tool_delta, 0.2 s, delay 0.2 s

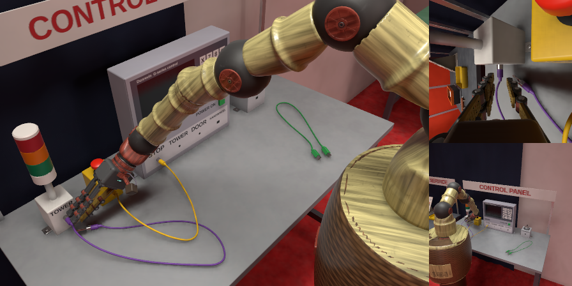R -391 812 697, -67 62 -40, 43 77 48, 28. Base. Camera 1735, -1 63 78, 100 2 0

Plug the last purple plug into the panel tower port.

R473500476477492457500
